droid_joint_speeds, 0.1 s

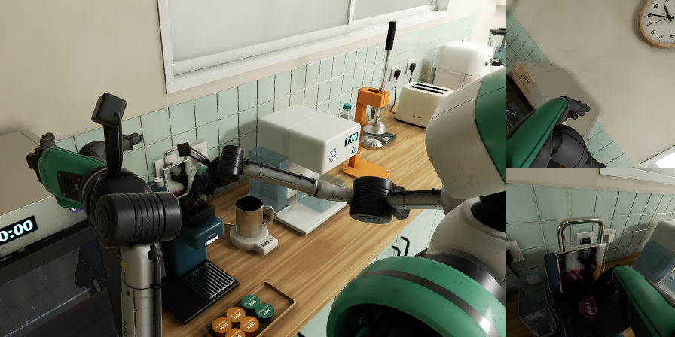R joints 62 3 -50 70 8 -84 97, 658 8 1123, 34 35 -87, 72 -70 1, 22, tips 15 21 124, 15 71 125, 6 45 63, -10 43 56, -22 42 51. L joints 25 53 24 131 55 -72 106, 457 312 1457, 71 -69 -10, -69 -72 3, 96, tips 15 12 123, 21 -106 124, 4 -106 125, -13 -107 122, -28 -104 102. Torso joints 394. Camera -53 528 1694, 60 -64 -48, -73 -69 0

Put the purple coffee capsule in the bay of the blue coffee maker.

[0.03, -0.01, 0.02, -0.01, 0.01, -0.03, -0.02, 0.76, 0.005, -0.009, 0.000, -0.002, 0.017, 0.001, 0.000, 0.000, 0.000, 0.000, 0.000, 0.000, 0.000, 0.000, 0.000, 0.00, 0.00, 0.00, 0.00, 0.00, 0.00, 0.00, 0.00, 0.000, 0.000, 0.000, 0.000, 0.000, 0.000, 0.000, 0.000, 0.000, 0.000, 0.000, 0.000, 0.000, 0.000, 0.000, 0.000]
